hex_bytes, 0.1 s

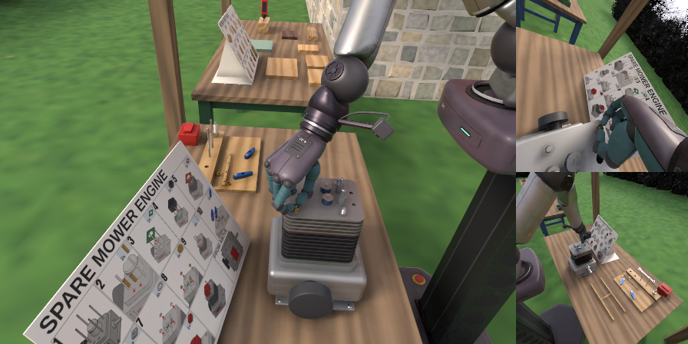R 73 412 457, 1 100 0, -76 1 -65, 2, tips 18 34 106, 19 58 108, 7 44 66, -10 41 59, -22 41 53. Base. Camera 628, 1 59 81, 100 -3 0

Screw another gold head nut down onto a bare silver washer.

8067F68027FC80DA70FFF800800800800800800800800800800800800800800800800800800
